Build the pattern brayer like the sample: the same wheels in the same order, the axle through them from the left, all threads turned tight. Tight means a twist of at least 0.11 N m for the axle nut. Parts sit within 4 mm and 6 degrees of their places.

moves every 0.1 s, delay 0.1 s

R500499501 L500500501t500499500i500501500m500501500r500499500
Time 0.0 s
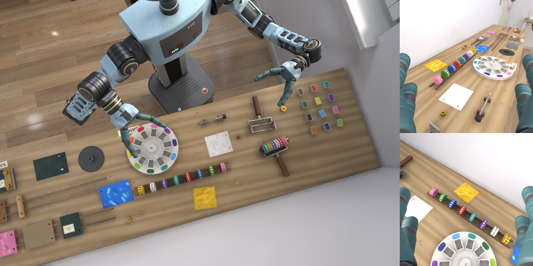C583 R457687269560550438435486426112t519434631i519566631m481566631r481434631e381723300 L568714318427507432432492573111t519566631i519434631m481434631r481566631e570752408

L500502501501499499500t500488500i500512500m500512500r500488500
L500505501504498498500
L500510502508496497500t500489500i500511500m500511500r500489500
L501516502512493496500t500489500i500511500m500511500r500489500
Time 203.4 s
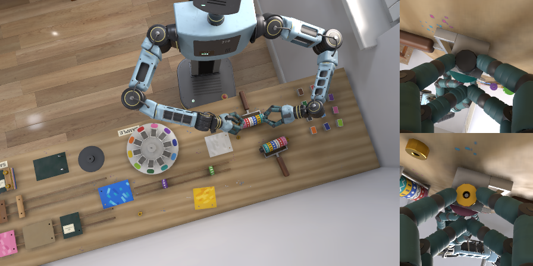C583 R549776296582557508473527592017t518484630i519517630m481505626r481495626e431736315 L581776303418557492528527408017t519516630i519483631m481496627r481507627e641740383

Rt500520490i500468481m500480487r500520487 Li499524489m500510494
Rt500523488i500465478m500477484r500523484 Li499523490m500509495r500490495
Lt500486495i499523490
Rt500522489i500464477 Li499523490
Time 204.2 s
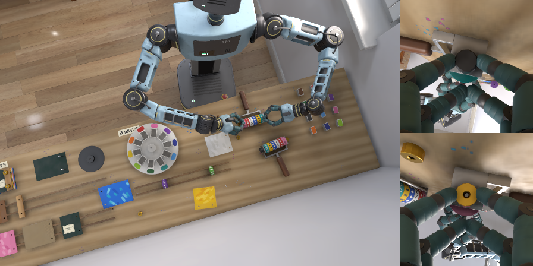C583 R549776296581557511472521594016t519484629i519517630m481505626r481495626e432737315 L581776303420558489528520406017t519517630i519483631m481495627r481507627e641739385

R500499498513500504500 L498499504487500496500
R500499498514500504500 L498499504485501495500i499522491m500508496r500491496
R500499498512500503500 L498499504488501496500
hold
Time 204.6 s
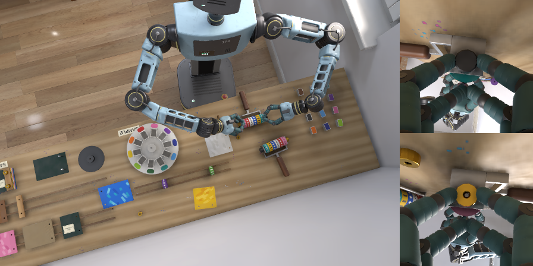C583 R549776295579559518472509595016t519484629i519517630m481505626r481495626e435737314 L580776304421559482528509405017t519517631i519483631m481495627r481507627e642737388

R499499500
Lt500486495i499521491r500492496
Li499521491
Li499520491m500507496
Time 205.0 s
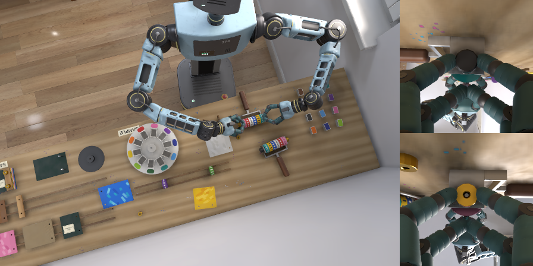C583 R550776295578558522471502596016t519484629i519517630m481505626r481495626e436738313 L580776304422559479528502404017t519517631i519483631m481495627r481507627e642736390

Lt499487495i499520492
hold
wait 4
R499499500505501501500 L499499502494500499500t500486495i499521491m500508496
R499499499510501503500 L499499503490500497500
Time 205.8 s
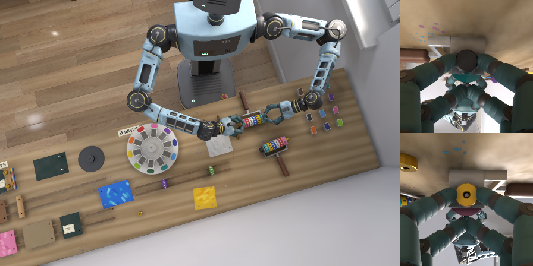C583 R550776295578558522471502596016t519484629i519517630m481505626r481495626e436738313 L580776304422559479528503404018t519517631i519483631m481495627r481507627e642736390

R500499498514500504500 L498500504486500496500
R500499498514500504500 L498500504485500495500
R500499498511500503500 L499500503488500497500i499520492
L499499502493500498500
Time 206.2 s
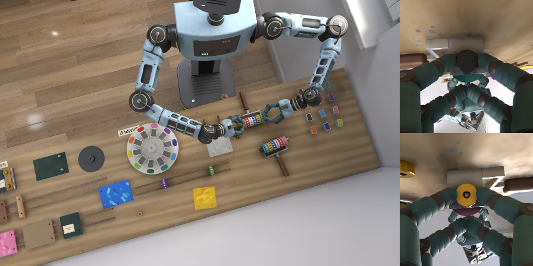C583 R550776294576558529472490595016t519484629i519517630m481505626r481495626e439739313 L580776305424559472528490404018t519517631i519483631m481495627r481507627e643733394

hold
Lt499487495i499519493m500507497r500493497
hold
hold
Li499518493m500506497r500494497
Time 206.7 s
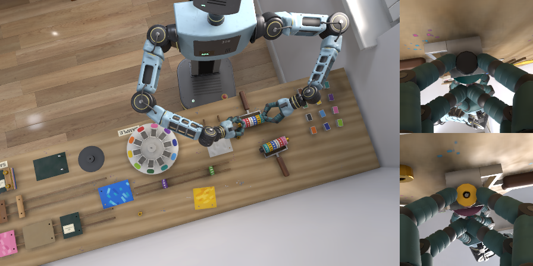C583 R550776294575558532472484595016t519484629i519517630m481505626r481495626e441739312 L580776305425559468528484405017t519517631i519483631m481495627r481507627e643731395

hold
R499499500502500501500 L498499502497500499500t500488495i499517493m500505497r500495497
R499499499507500502500 L498499502492500498500
R500500499512500504500 L498500504488500496500
R500500499515500504500 L498500504485500496500t499487495i499518493m500506497r500493497
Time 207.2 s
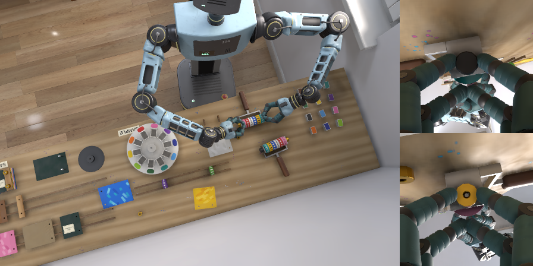C583 R550776294574557534472480594016t519484629i519517630m481505626r481495626e441739312 L580776305426558466528480406017t519517631i519483631m481495627r481507627e643731396

R500500499513500504500 L499499504487500496500t499485494i500521491m500509496r500491496
L499499503491500497500m500510495r500490495
Lt499484494i500522491
Li500521491
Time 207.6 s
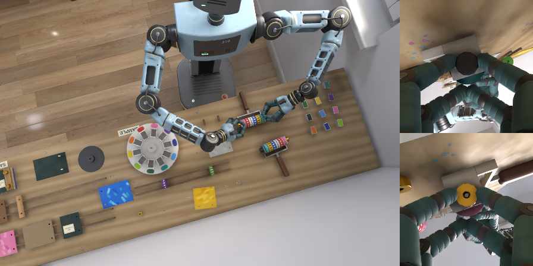C583 R550776293572555542473467591016t519484629i519517630m481505626r481495626e445740311 L580776306428556459526467409017t520517631i519483631m481495627r481507627e643727399

R499499501501501500500 Lt499485494m500509496
hold
Lm500508496r500491496
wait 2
R499499500505500502500 L499499502495500498500t499486494i500520491r500492496
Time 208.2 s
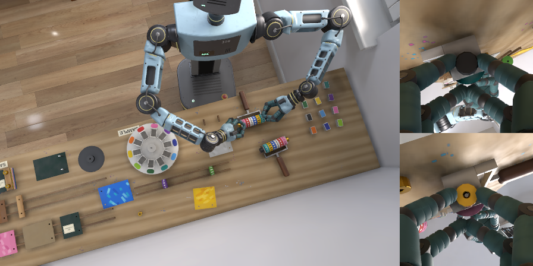C583 R550776293572555542473467590016t518484629i519517630m481505626r481495626e445740311 L580776306428556458526466410017t519517631i519483631m481495627r481507627e643727400

R499500499510500503500 L498500503490500497500
R500500498514500504500 L498500504486500496500
R500500498515500504500 L498500504485500495500
R500500499511500503500 L499500503489500496500
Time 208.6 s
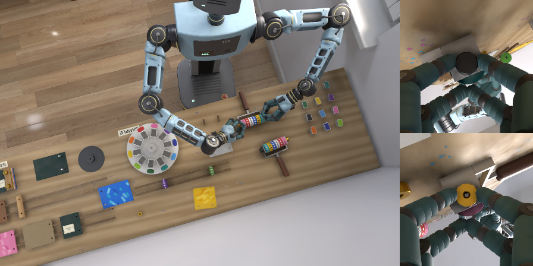C583 R550776293570553547474457587016t518484629i519517630m481505626r481495626e448740311 L580776306430553453525457413017t519517631i519483631m481495627r481507627e642725401

hold
R499499501503501501500
Rt500521490i501464476 Lt500485494i500521491r500491495
hold
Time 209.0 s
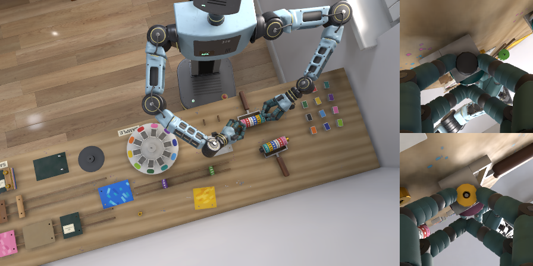C583 R550776293569551551475450583016t518484629i519517630m481505626r481495626e451741311 L580776306431552449524450417017t519517631i519484631m481495627r481507627e642724403

hold
hold
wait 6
R499500500505500502500 L499499502494500498500
R499500499510500503500 L498500503489500497500
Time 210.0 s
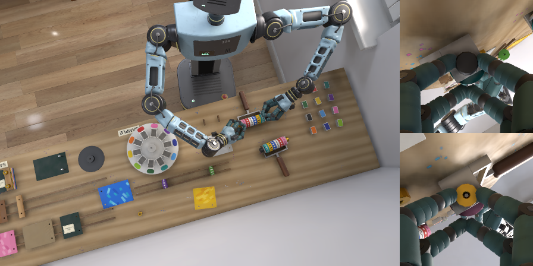C583 R550776293570551551475450583016t518484629i519517630m481505626r481495626e451741311 L580776306431552449524450417017t520517631i519484631m481495627r481507627e642724403

R500501498514500504500 L498501504485500496500
R500501499515500504500 L499501504485499495500
R500500499511500503500 L499501503489499496500
R499499500507500502500
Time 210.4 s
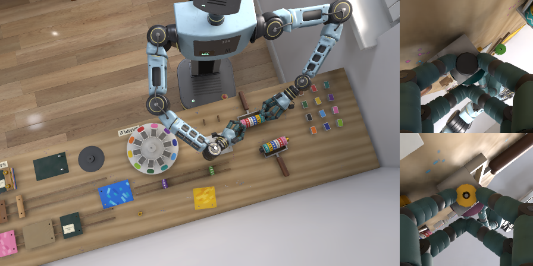C583 R550777292568546558477438575016t518484629i519516630m481505626r481495626e455742311 L580777307433546442522438425017t520517631i519484631m481495627r481507627e642723405

R499499501 L499499501497500499500i501521491m500509495r500490495
L499499501t498484493i501521491
hold
hold
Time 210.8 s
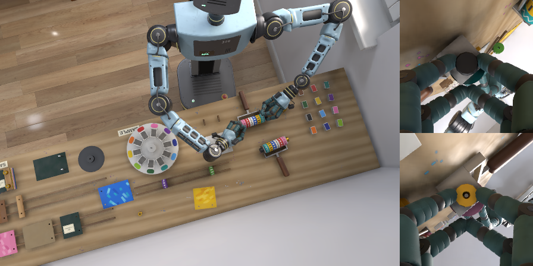C583 R550777292567545560478435573016t518484629i519517630m481505626r481495626e458743311 L580777307433545441521435427017t519517630i519483631m481495627r481507627e642723406

Li501522490m500510495
Rt501517493i500471484m500482489r500518489 Lt500488495i501517493m500508496r500492496
Rt500506498i500489496m500494497r500506497 Lt500496499i500506498m500503499r500497499
Rt500499500i500501500m500501500r500499500 Lt500501500i500499500m500499500r500501500
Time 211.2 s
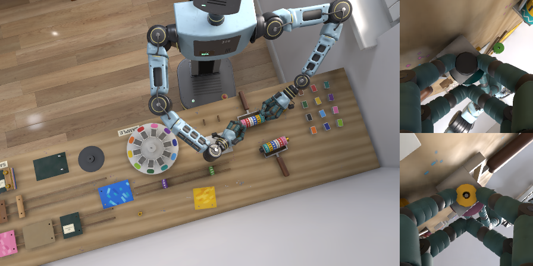C583 R550777292567545560478435573017t518484629i519517630m481505626r481495626e458743311 L580777307433545441521435427017t519517630i519483631m481495627r481507627e642723406

Rt500497500i500503500m500503500r500497500 Lt500503500i500497500m500497500r500503500
Rt500495500i500505500m500505500r500495500 Lt500505500i500496500m500495500r500505500
R499500501t501493501i500507501m500512503r500488503 Lt500509500i500493499m500486502r500511502
Rt501493502m500514504r500486504 L499499501t500505501i500494500m500485504r500513503
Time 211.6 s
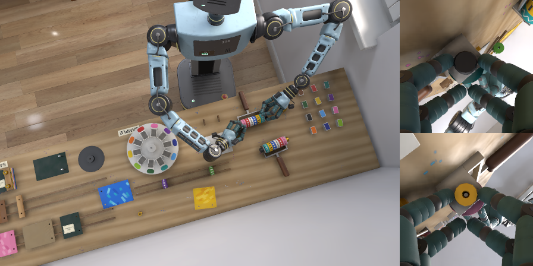C583 R550777292567544560478435573025t518479630i519521630m481509626r481491627e458743311 L580777307433545440521435427025t519521631i519479631m481492627r481511627e642723406

Rt501497501i500503500m500513503r500488503 Li500497500m500487503r500511503
Ri500501500m500509502r500492502 Lm500492502r500508502
Rr500495501 Lm500495501
R499499501499500500500m500503501 L499499501501500500500
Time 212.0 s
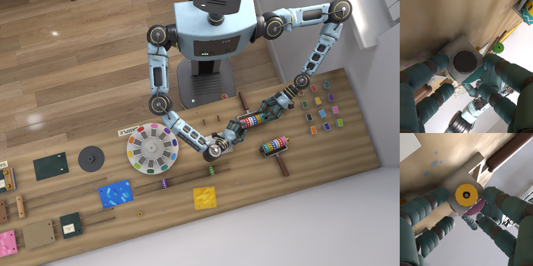C583 R550777292567544560478435573034t519475631i519525631m481523630r481478630e458743311 L579777307434545440521435427034t519525631i519475631m481478630r481523630e642723406

R497498502492500498500 L501498500508500502500
R495497503483500495500 L503497499517500505500
R493496505472500492500 L504496497527500508500
R493495506465500489500 L505496495535500510500
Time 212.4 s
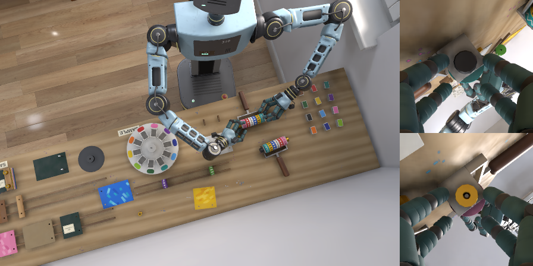C583 R550777292568548555477443579034t519475631i519525631m481525631r481476631e455742311 L580777307432549445523443421033t519525631i519475631m481476631r481524631e642722405

R494495508460500488500 L504496494540499511500
R496496509459500488500 L503497492541499511500
R499497510462500488500e466489507 L500498492538499510500
R501497509468500490500e475491506 L497499493532499508500
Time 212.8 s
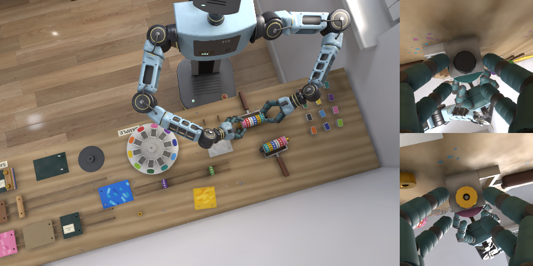C583 R549776294575558532472484595034t519475631i519525631m481525631r481476631e442739312 L581776305425558468528483405033t519525631i519475631m481476631r481524631e643729397

R501498508479500493500 L497499496522500505500
L497499498512500503500
hold
hold
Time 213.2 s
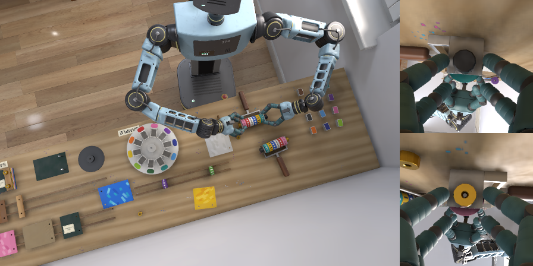C583 R549776295579558518472508596034t519475631i519525631m481525631r481476631e435737314 L581776304421559482528508404033t519525631i519475631m481476631r481524631e642738389

hold
hold
R500500499500498500500t500510500i500490500m500495500r500504500 L500499502500498500500t499494499i500510500m500509500r500491500
R501500498500496500500 L500499503500497500500
Rt500504500i500496500r500504500 L500499503500497500500t500494500i500505500m500504500r500496500
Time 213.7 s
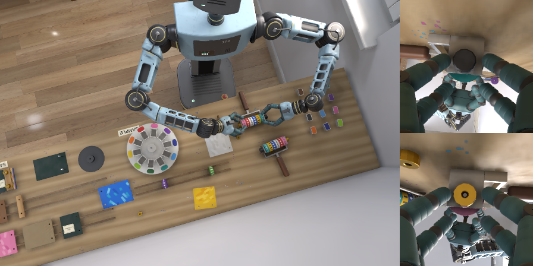C583 R549776295579558518471509595025t519479631i519521631m481523631r481477631e435737314 L581776304421559482529509405027t519522631i519478631m481479631r481521631e642738388

Rm500495500r500504500 Lt500496500i500500499m500504500r500496500
Rm500496500r500504500 Lt500496499i500509497m500507498r500493498
Rm500495500r500504500 Lt500485493i500526488m500524489r500476489
Rt500501500i500498500m500499500r500501500 Lt500475487i500539477m500536478r500464478
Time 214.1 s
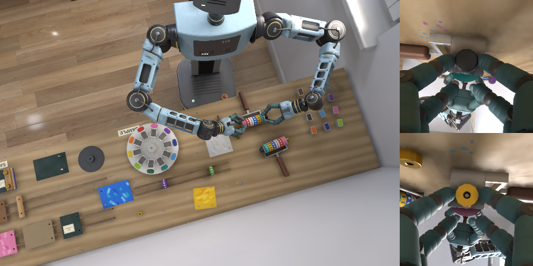C583 R550776295579558521469509595023t519481631i519520631m481517631r481482631e436738313 L581776304422559480531509405018t518518631i519483631m481490629r481510629e642737390

Rt500512496i500481493m500484493r500516494 Lt500474486i500539476m500531479r500469479
Rt500523490i500465482m500469482r500531483 Lt500475488i500537478m500524484r500476484
Rt500529484i500458472m500462473r500538474 Lt500477489i500536479m500522485r500478485
Rt500526486i500462475m500475482r500526482 Lt500478490i500535481m500521487r500479487
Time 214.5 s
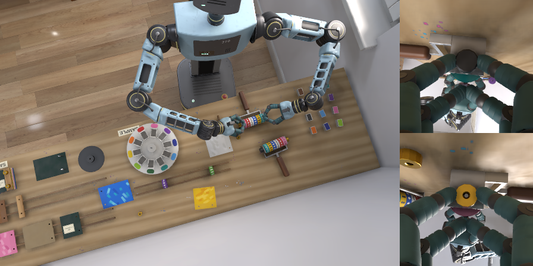C583 R550776295579558521469509595017t519484630i519517631m481505626r481494626e436738313 L581776304422559480531509405017t518517630i519484630m481495627r481505626e642737390

Rt500525488i500464478m500477485r500523485 Lt500479491i500534482m500520488r500480488
Rt500523489i500466480m500480487r500521487 Lt500480491i500533482r500481488
Rt500522490i500467482m500481489r500520488 Li500532483m500519489r500481489
Rt500521491i500468483m500482490r500519489 Lt500481491i500531483m500518489r500482489
R499499501500500500500t500520491i500470484m500483490r500517490 L499499501499499499500t500481492i500530484m500517490r500483490
R499499500504500501500t500519492i500470485m500484491r500517491 L499499502495499498500t500482492
R500499499509500503500i500472485m500485491r500516491 L499499503490500497500
R500499498513500504500t500518493i500472486m500485492r500515492 L498499504486500495500
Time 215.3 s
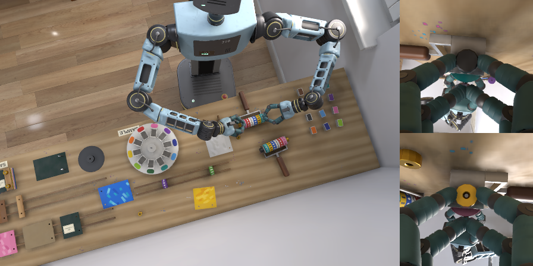C583 R550776295578558523469505595017t519484630i519517631m481505626r481494627e437738313 L581776305423559477531505405017t518517630i519484631m481495627r481505627e642736391

R500499498514500505500i500473487m500486492 L498499504486500495500
R500499499511500503500t500517493m500487493r500514492 L499499504489500496500
R499499500506500502500t500516494i500474488r500513493 Lt500480491i500530484m500518489r500482489
Rt500515494i500474488m500488494r500512494
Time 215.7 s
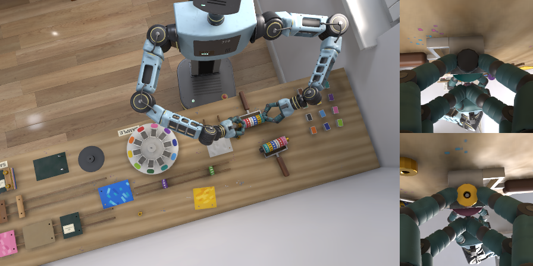C583 R550776294576558530469492595017t518484630i519517631m481505627r481494627e440738312 L580776305425559471531492405017t519518630i519485630m481495627r481505627e643732394

Ri500475488m500489494
Rt500514495i500476489m500490495r500511495 Lt499479491i500530484m500519489r500481489
Rt501513495r500510495
hold
R499499501501500500500i500477490m500491495 L499499501498500499500
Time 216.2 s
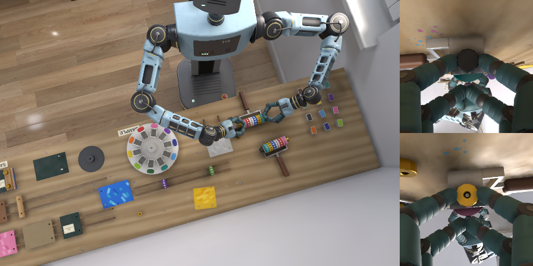C583 R550776294575558530469491595017t518484630i519518631m481505627r481494627e441739312 L580776305425559470531491405017t519518630i519485630m481495627r481505627e643732395

R499500500505500502500 L499499502494500498500
R499500499510500503500 L499500503490500496500t499480491i500529485m500518489r500482489
R500500498514500504500 L498500503486500495500
R500500498515500505500 L498501504485500495500m500517490r500483490
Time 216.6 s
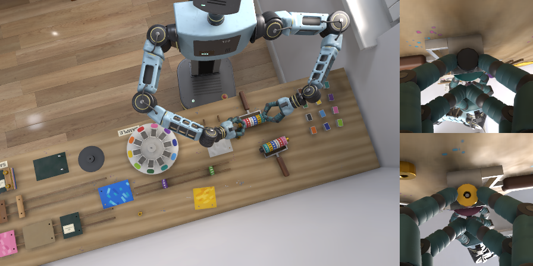C583 R550776294574558535469483593017t518484630i519518631m481505627r481494627e443739312 L580775306427559465531483406017t518518630i519485630m481495627r481505627e643729397

Rt500512496i500477490m500491496r500509496
L499501502493500498500
hold
Rm500492496
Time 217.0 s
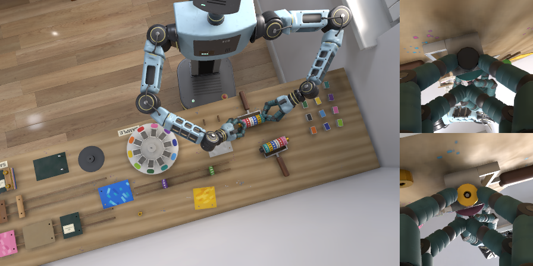C583 R550776293572557540470474592018t518484630i519518631m481505627r481493628e446739311 L580775306429557460530473409016t518518630i519485630m481495627r481505627e643727399

R499499500501500500500
Rt501511496i500478490m500493496r500508496
hold
Ri499479491m500493497r500507496
Ri499479491
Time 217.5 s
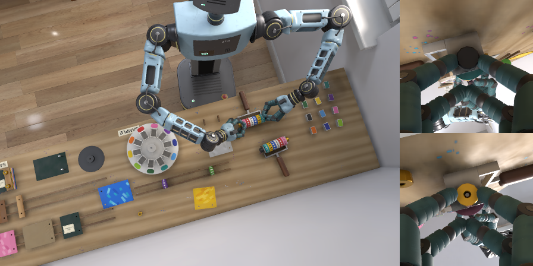C583 R550776293572556541470473591018t518484630i519518631m481505627r481493627e446739311 L580775306429557459530472409016t518518630i519485630m481495627r481505627e643726400

hold
Rm500493496r500508496
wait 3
Ri499478490m500492496
hold
R500500499504500502500 L499502501496500499500
R500500499509500503500 L499502502492500497500
R500501498513500504500 L499502503487500496500
R500501497515500505500i499477489 L499503503485500495500
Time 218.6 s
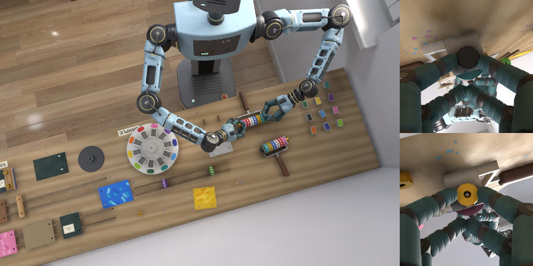C583 R550776293571556542470470590018t518484630i519518631m481505627r481493627e447740311 L580775306429556457530469410016t518518630i519485630m481495627r481505627e643726400

R500500498512500504500 L499503502488500496500
hold
hold
Rt500512496i499477489r500509495
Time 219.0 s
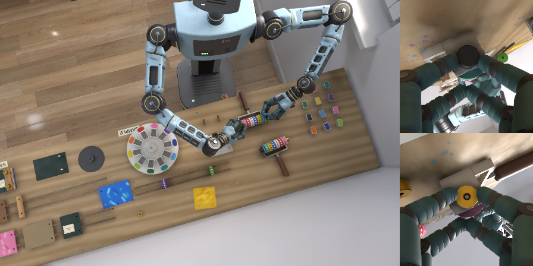C583 R551776293569553549471457586017t519484630i519518631m481505627r481493627e451741311 L580775307432553450528457414015t518518630i519486630m481495627r481505627e642722403

R499500500i499477489m500491496
Ri499477489
Ri499477490r500509496
hold
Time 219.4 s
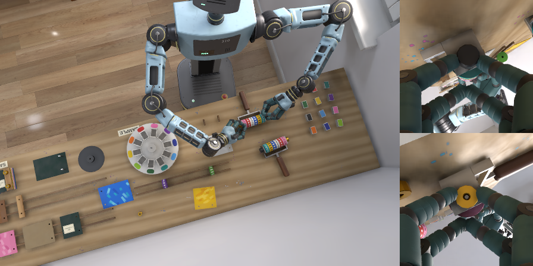C583 R551776293569552550472456585017t519484630i519517631m481505627r481494627e452741311 L580775307432553450528456415015t518517630i519486630m481495627r481505627e642722403

hold
Rt500512496i499478490m500492496r500508496 Li499527486
hold
Rt500511497i499479491m500493497r500507497
Ri499480491m500494497
Rr500506497
